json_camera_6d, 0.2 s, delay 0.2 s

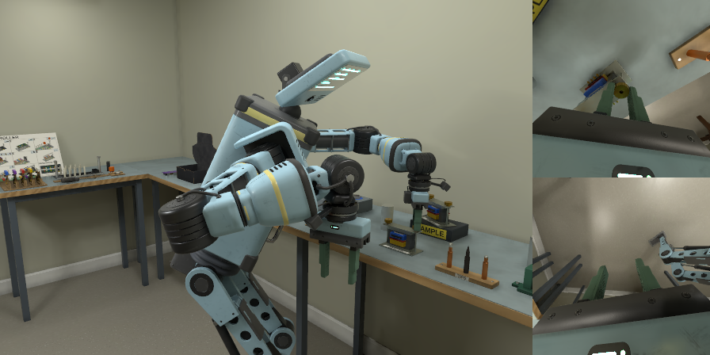R 147 197 870, 1 98 20, -83 -11 54, 49. L 495 159 1404, 0 98 20, -21 20 -96, 24. Base. Camera 541, -1 -98 -20
{"right": {"position": [0.147, 0.197, 0.870], "rotation": [-0.551, 0.174, -0.816, -0.834, -0.108, 0.541], "gripper": 0.049}, "left": {"position": [0.495, 0.159, 1.404], "rotation": [0.977, 0.039, -0.210, -0.213, 0.199, -0.956], "gripper": 0.024}, "base": [0.000, 0.000, 0.000]}

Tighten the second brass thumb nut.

{"right": {"position": [0.147, 0.197, 0.870], "rotation": [-0.551, 0.173, -0.816, -0.835, -0.107, 0.540], "gripper": 0.049}, "left": {"position": [0.495, 0.159, 1.404], "rotation": [0.525, 0.173, -0.833, -0.851, 0.112, -0.513], "gripper": 0.000}, "base": [0.000, 0.000, 0.000]}
